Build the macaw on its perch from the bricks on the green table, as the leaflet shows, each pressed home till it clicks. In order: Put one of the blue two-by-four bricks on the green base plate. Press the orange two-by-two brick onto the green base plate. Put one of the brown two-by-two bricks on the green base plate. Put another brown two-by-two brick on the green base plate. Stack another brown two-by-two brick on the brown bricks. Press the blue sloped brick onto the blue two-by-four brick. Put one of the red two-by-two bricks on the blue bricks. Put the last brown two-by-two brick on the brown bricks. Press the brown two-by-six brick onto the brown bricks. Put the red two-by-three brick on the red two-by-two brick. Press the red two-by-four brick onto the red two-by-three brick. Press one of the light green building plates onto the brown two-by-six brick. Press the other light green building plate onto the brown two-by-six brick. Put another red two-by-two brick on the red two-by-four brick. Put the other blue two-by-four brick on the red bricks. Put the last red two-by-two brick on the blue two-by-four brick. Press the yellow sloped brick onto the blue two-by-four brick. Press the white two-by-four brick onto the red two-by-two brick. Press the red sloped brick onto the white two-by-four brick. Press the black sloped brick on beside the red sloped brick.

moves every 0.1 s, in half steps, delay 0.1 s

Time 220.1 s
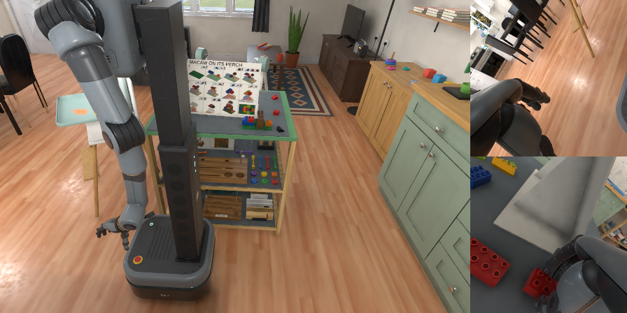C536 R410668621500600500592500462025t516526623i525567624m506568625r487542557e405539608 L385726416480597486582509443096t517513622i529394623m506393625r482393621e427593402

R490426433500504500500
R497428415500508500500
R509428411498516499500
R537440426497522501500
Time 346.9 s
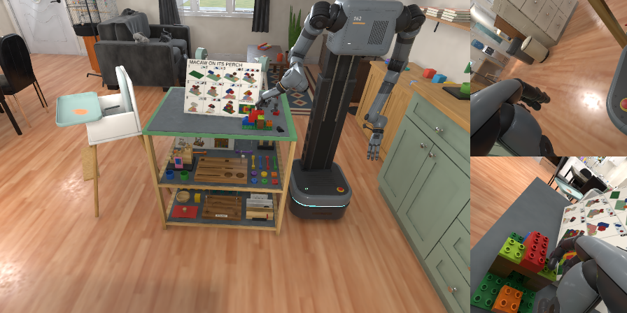C536 R544660574498600499403498523026t517518608i527576609m506544575r487540567e591609656 L725746602514597481553509584096t517513622i529394623m506393625r482393621e737613644

R501512498i500500502
R503494499i500499502e494498501
R501476498i500499502e492498502
R500458500i500498501e493498500
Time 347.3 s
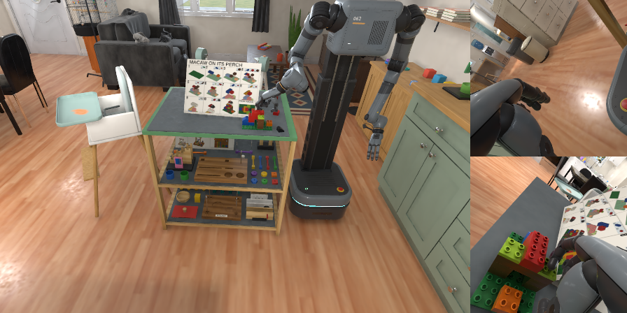C536 R545660574499600500403499524026t517518608i527576610m506544575r487540567e591609656 L724746601514597481553509584096t517513622i529394623m506393625r482393621e737613644

R500450500i500499500e504502498
R502452501i500500499e510506495
R500466500
Ri500500499
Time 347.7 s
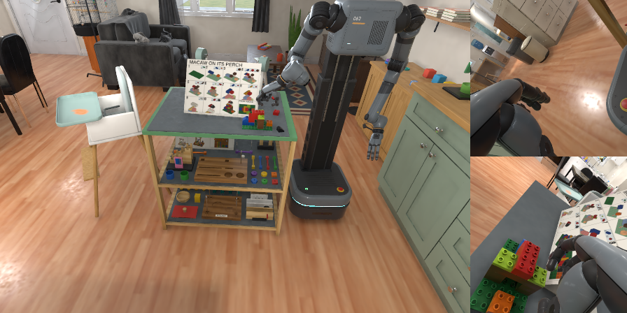C536 R545650574500600500403500523025t517518608i526575610m506544575r487540567e591610656 L725746602514597481553509584096t517513622i529394623m506393625r482393621e737613644

hold
hold
hold
Rt500500501i500501502m500500501
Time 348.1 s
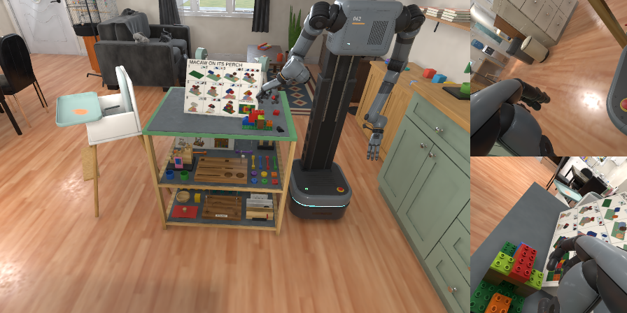C536 R545649574500600500403500523025t517518608i526575609m506544575r487540567e591610655 L724746601514597481553509584096t517513622i529394623m506393625r482393621e737613644

Rt500496507i500508509m500501511
R500500500t499485514i501519514m500511531
Rt500475513i502524511m500539545
Rt500476507i502518505m500559535
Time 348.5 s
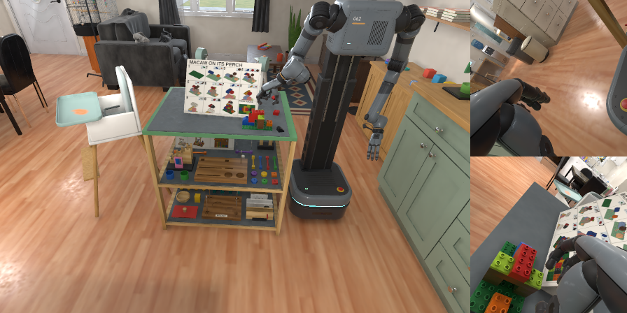C536 R545649574500600500403500523036t517512616i527585620m506545590r487540567e591610655 L724746601514597481553509584096t517513622i529394623m506393625r482393621e737613644

Rm500543516
Ri500504499m500524501
Rt500497499i500503499m500511499
hold
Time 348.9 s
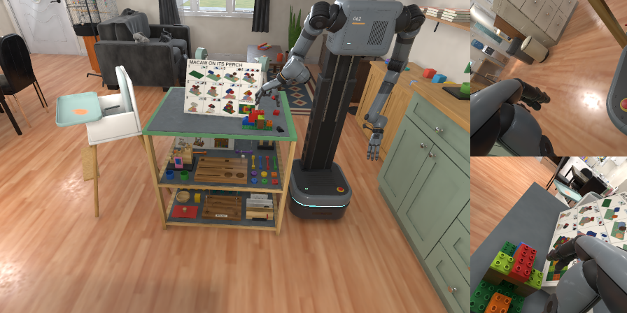C536 R545649574500600500403500523096t517489622i529603624m506600625r487540567e591610655 L724746601514597481553509584096t517513622i529394623m506393625r482393621e737613644

hold
hold
hold
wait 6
R492490502t500507502i500498501m500497501
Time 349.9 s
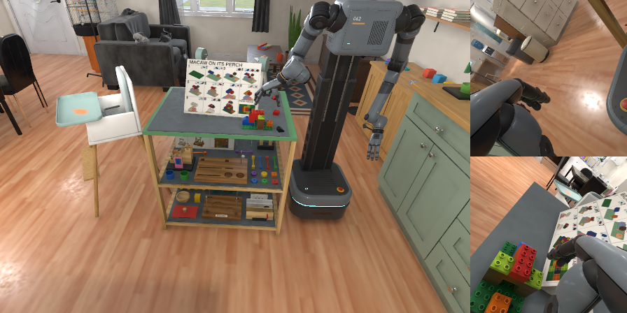C536 R545649574500600500403500523096t517487622i529606623m506607624r487540567e591610655 L724746601514597481553509584096t517513622i529394623m506393625r482393621e737613644

R482476503t500514502i499493501m500492500
R465456507t500518502i499489501m500488500
R449436510t500514500i499488500m500488500
R434420518t500504500i499488500m500488500e463496491
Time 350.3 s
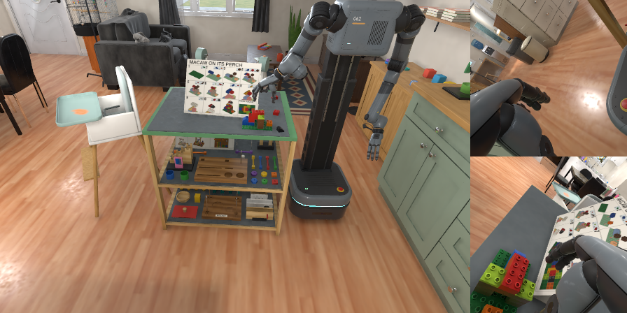C536 R539642575500600500403500523077t517503624i528596625m506597624r487540567e590610655 L724746601514597481553509584096t517513622i529394623m506393625r482393621e737613644

R427410523t500502500i499495500m500494500e455492488
R422408531500502500500t500507500i500497500m500497500r500500499e456490491
R421414543t500503500i500498500m500498500r500500499e461488494
R424424556t500501500i500499500r500500499e469484504
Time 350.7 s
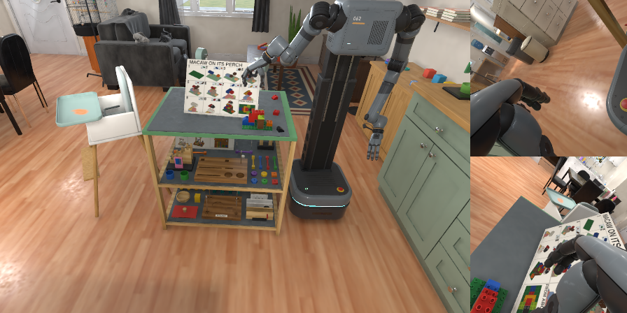C536 R523623580501600500403501524062t517509624i527588625m506589625r487540566e581609652 L724746602514597481553509584096t517513622i529394623m506393625r482393621e737613644

R424430568501504503500t500504500i500496500m500496500r500500499e474482512
R426436576t500499500i500499500m500499500r500500501e480480516
R427440582502504501500t500504500i500498500m500498500r500501500e484478518
R429446587500504500500t500498500r500500501e486476519
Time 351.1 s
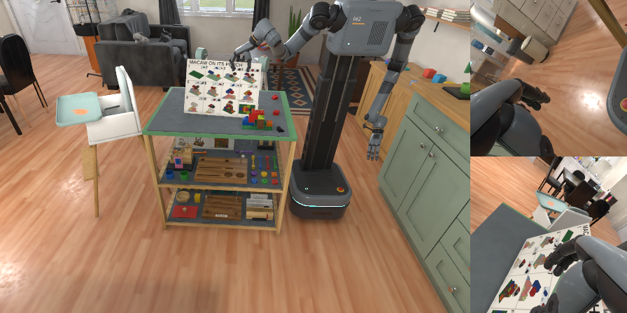C536 R507608595500600500403500525058t517511624i527585625m506586625r487540566e575605654 L724746601514597481553509584096t517513622i529394623m506393625r482393621e737613644

R430452588e486476522
R432458594501504503500e488474523
R432464597501504503500e491474522
R433474600502504501500e493474522
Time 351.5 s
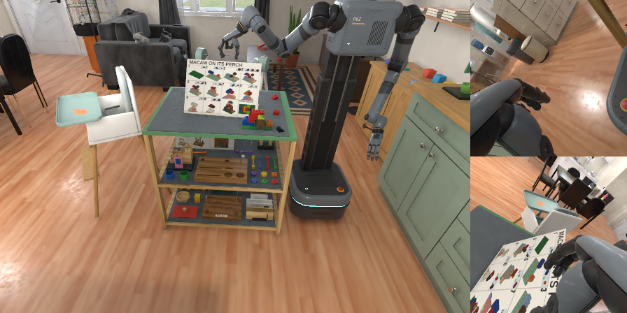C536 R491598615501600500404501528058t517510624i527585625m506585625r487540567e572600659 L724746601514597481553509584096t517513622i529394623m506393625r482393621e737613644

R435484603502504501500e496474521
R437502604501506503500e502480523
R441518605
R447536604502504501500
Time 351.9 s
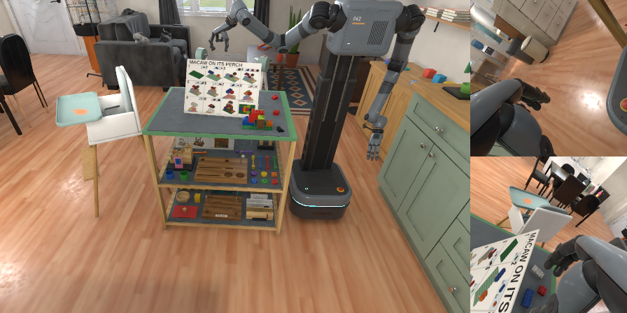C536 R477596637500600500405501531059t517509624i527585625m506585625r487540567e571594663 L724746601514597481553509584096t517513622i529394623m506393625r482393621e737613644

R451550601
R450558598502504501500
R445556595
R440550588
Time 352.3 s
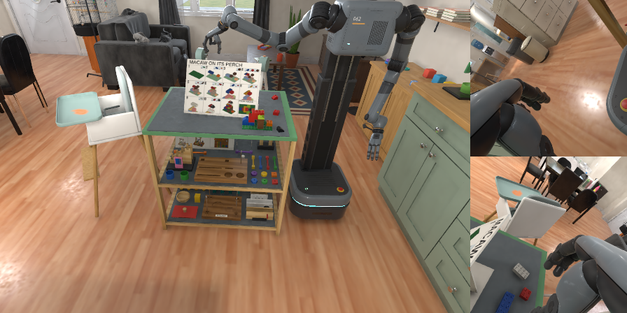C536 R466606659501600500406501533059t517509624i527585625m506585625r487540567e572592666 L724746601514597481553509584096t517513622i529394623m506393625r482393621e737613644

R437544581501502503500
R441532564
R450524549502502501500
R466516531
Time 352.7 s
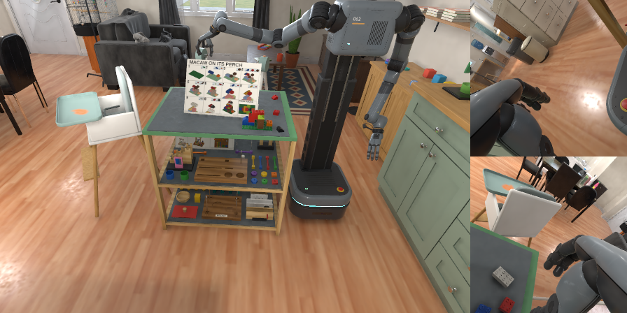C536 R453614675500600499406501534059t517509624i527585625m506585625r487540567e565587665 L724746601514597481553509584096t517513622i529394623m506393625r482393621e737613644

R481510519
R492504509
hold
hold
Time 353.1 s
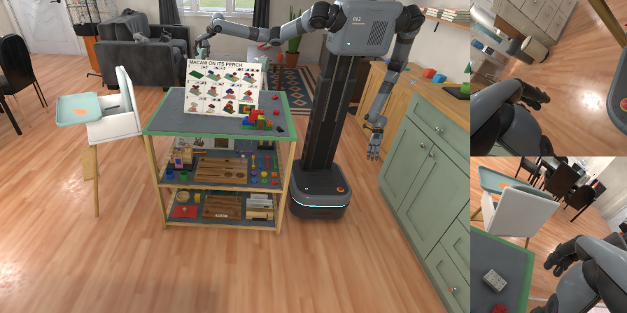C536 R449616679500600500406500534059t517509624i527585625m506585625r487540567e560584663 L724746601514597481553509584096t517513622i529394623m506393625r482393621e737613644

hold
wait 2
R498502499
hold
hold
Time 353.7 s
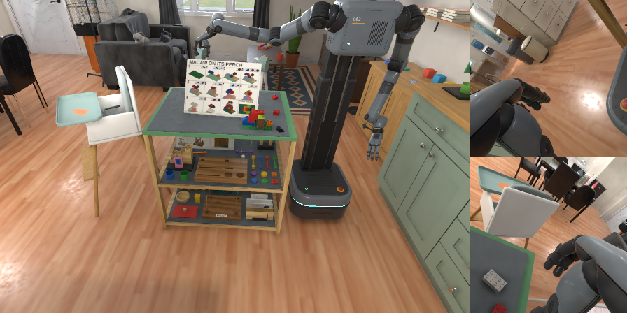C536 R449616678500600500406500535059t517509624i527585625m506585625r487540567e560584663 L724746601514597481553509584096t517513622i529394623m506393625r482393621e737613644

hold
R500504500 L500504500
R500516500e501514503 L500516500e499516497
R501532498e501530503 L500532500e500532500
R500546500e500544500 L501546498e497546493
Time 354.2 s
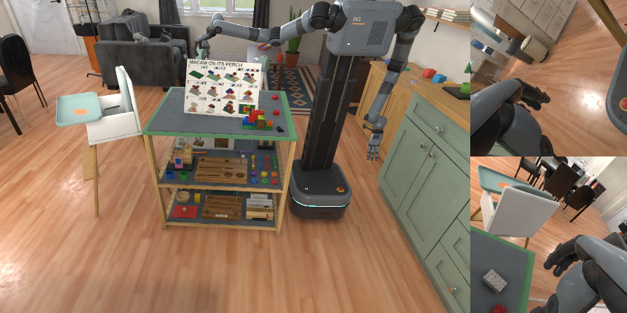C536 R449617678500600500406500535059t517509624i527585625m506585625r487540567e560585663 L724747602514597481553509584096t517513622i529394623m506393625r482393621e737615643

R500550500e501546498 L501552498e494550487
R500548500e501544498 L500548500e495548490
R501542498e500540500 L499542502e500542500
R500538500e500540500 L500538500e502540504
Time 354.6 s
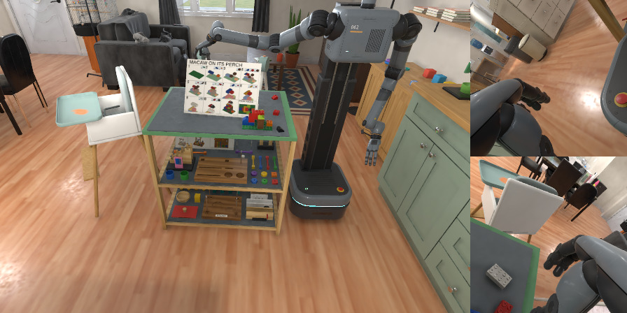C536 R449628678500600500406500535059t517509624i527585625m506585625r487540567e561595663 L725758602514597481553509584096t517513622i529394623m506393625r482393621e736625641

R500530500e499538502 L500532500e506534513
R500516500e499526502 L502518501e508520517
R500504500
hold
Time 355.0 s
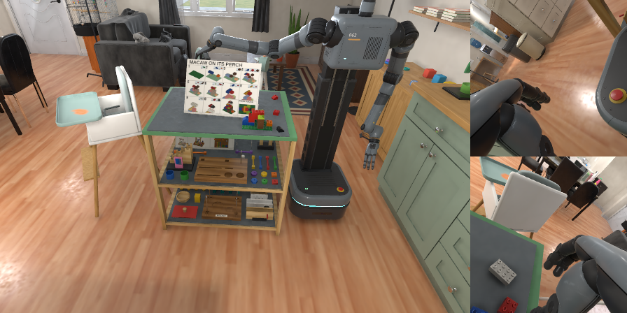C536 R449634678500600500406500535059t517509624i527585625m506585625r487540567e560602663 L724764602514597481553509584096t517513622i529394623m506393625r482393621e737632644

hold
hold
R500512500
R500526500
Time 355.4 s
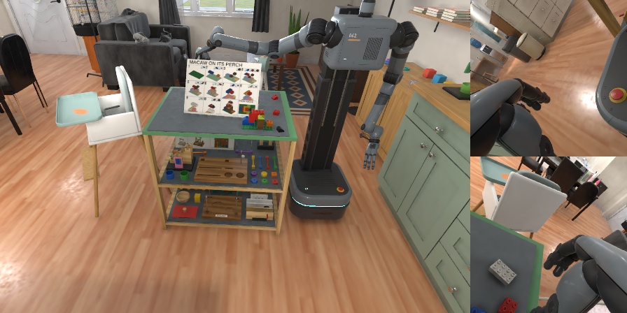C536 R449634678500600500406500535059t517509624i527585625m506585625r487540567e560602663 L725764602514597481553509584096t517513622i529394623m506393625r482393621e737632644

R500550500
R500570500
R500584500
R501590498
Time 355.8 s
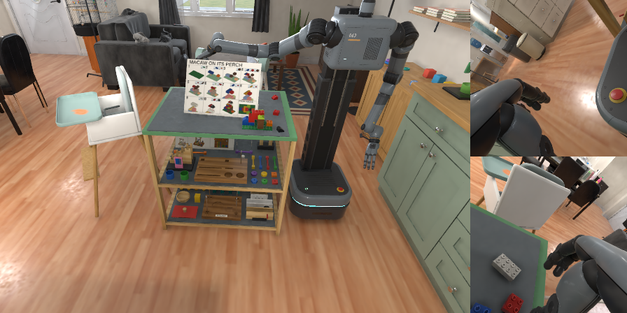C536 R449644678500600500406500535059t517509624i527585625m506585625r487540567e561606661 L725764602514597481553509584096t517513622i529394623m506393625r482393621e737632644

R501580498
R500562500
R500540500
R500524500
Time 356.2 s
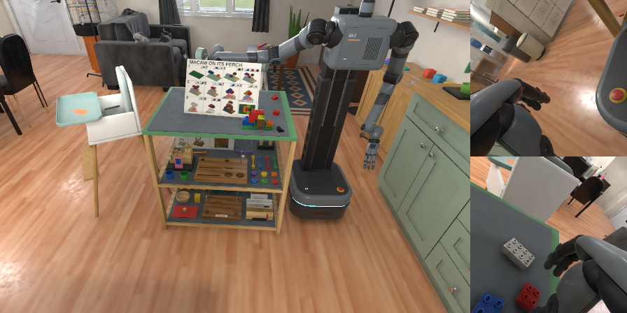C536 R449661678500600500406500535059t517509624i527585625m506585625r487540567e561610657 L724764602514597481553509584096t517513622i529394623m506393625r482393621e737632644

R500512500
hold
hold
hold
hold
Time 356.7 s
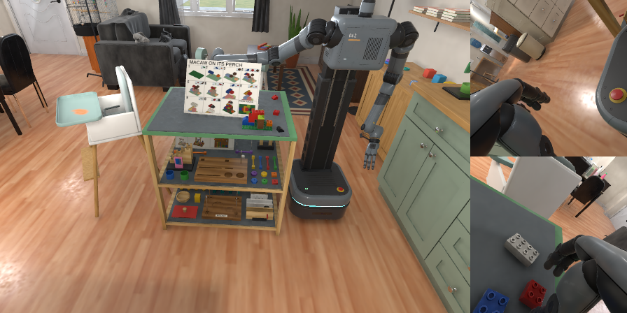C536 R448664678500600500406500535059t517509624i527585625m506585625r487540567e560611656 L725764602514597481553509584096t517513622i529394623m506393625r482393621e737632644

R502498501
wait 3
R498508496t500505500i500495500m500495500
R495516492
R496526491i500495500m500495500
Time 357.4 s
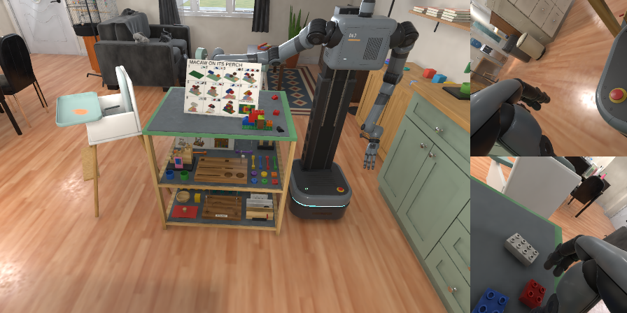C536 R449665678500600500406500535057t517510624i527583625m506584625r487540567e560611656 L725764602514597481553509584096t517513622i529394623m506393625r482393621e737632644

R499532494500502500500t500504500i500495500m500495500
R501530498t500504500i500495500m500495500
R500522500t500504500i500495500m500495500
R500512500t500504500i500495500m500495500
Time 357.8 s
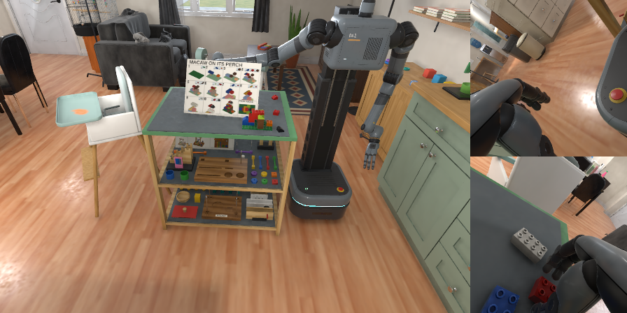C536 R448671677500600500407500536044t517516624i526577625m506576625r487540567e559612654 L724764602514597481553509584096t517513622i529394623m506393625r482393621e737632644

R500504500t500504500i500495500m500495500
Rt500504500i500495500m500495500
Rt500505500i500495500m500495500
Rt500505500i500495500m500495500
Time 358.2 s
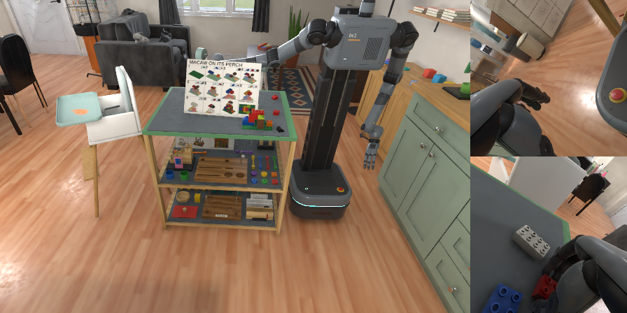C536 R448672677500600500407500536033t517521624i526570625m506570625r487540567e559612653 L725764602514597481553509584096t517513622i529394623m506393625r482393621e737632644

Rt500502500i500495500m500495500
Rt500506499i500497499m500497499
Rt501519495i499492497m500493496r500500498
Rt503530490i499488496m500488494r500500497
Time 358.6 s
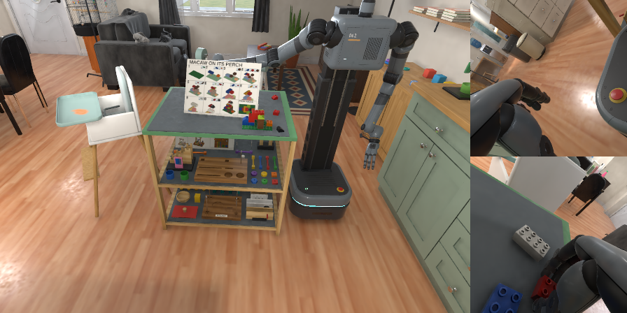C536 R448672677500600500407500536028t517522624i525567625m506567625r487540567e559612653 L725764602514597481553509584096t517513622i529394623m506393625r482393621e737632644

R500498500t503531489i499486495m500486494r500500497
R500488500t504531489i499484495m500485494r500500497
R500474500r500500497
R500456500r500500497
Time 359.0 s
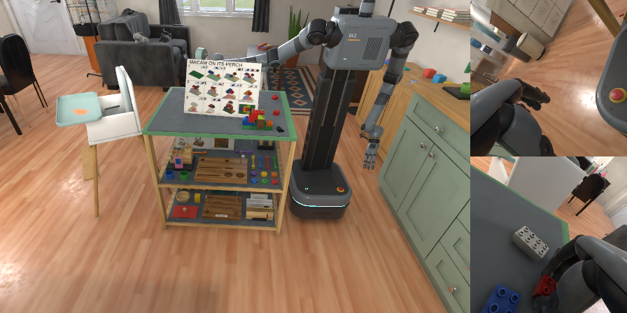C536 R448671677500600500407500536025t517525623i525567624m506567624r487540563e559612653 L725764602514597481553509584096t517513622i529394623m506393625r482393621e737632644

R502448501r500500497
R502458501
R500476500r500501497
hold
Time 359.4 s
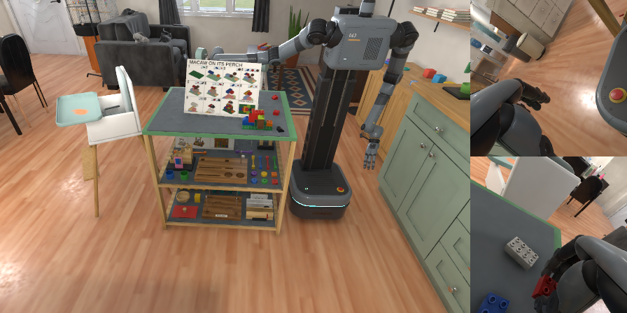C536 R448662677500600500407500536025t517525623i525567624m506567624r487540559e560610656 L725764602514597481553509584096t517513622i529394623m506393625r482393621e737632644

hold
Rr500501499
hold
R500498500
R500490500e501490503 L500490500e500492500
R500474500e502474501 L500474500e500476500
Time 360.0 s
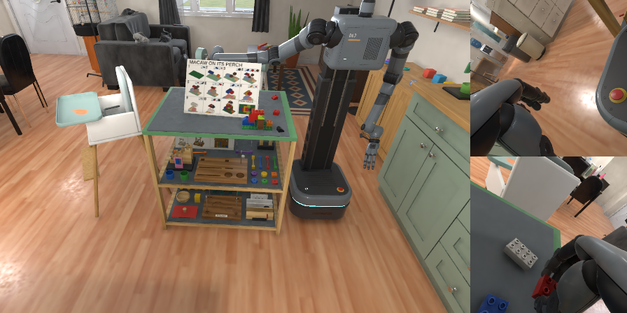C536 R448661677500600500407500535025t517525623i525567624m506567624r487542557e560610657 L725764602514597481553509584096t517513622i529394623m506393625r482393621e737632644

R500460500e502462501 L500460500e501460503
R503450499e501458503 L500450500e504452509
R502448501e501456503 L500448500e505450510
R500452500e499456502 L500452500e501454506
